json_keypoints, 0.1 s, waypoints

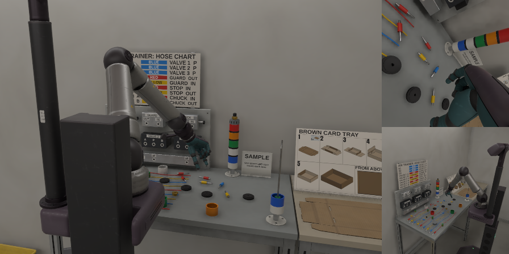R 532 -154 145, -20 -40 -90, 97 -23 -11, 52, tips 15 1 125, 15 92 126, 7 44 74, -10 41 66, -21 39 59. Base. Camera -801 -381 641, 95 20 -24, 21 -98 1
{"arm": {"points": [556.5, -106.2, 252.8, 497.5, -145.3, 149.3, 567.4, -162.3, 141.2], "thumb": [14.6, 0.9, 124.5], "index": [14.6, 92.5, 125.6], "middle": [6.6, 43.9, 73.7], "ring": [-9.6, 40.6, 65.7], "little": [-21.0, 39.3, 59.5]}, "base": [0.0, 0.0, 0.000]}

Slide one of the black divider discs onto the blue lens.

{"arm": {"points": [553.5, -163.5, 229.8, 484.4, -180.3, 126.5, 550.4, -206.7, 112.1], "thumb": [14.6, 0.8, 124.5], "index": [15.0, 93.4, 125.5], "middle": [6.6, 43.7, 73.0], "ring": [-9.6, 40.8, 65.3], "little": [-21.0, 39.5, 59.8]}, "base": [0.0, -0.5, 0.000]}
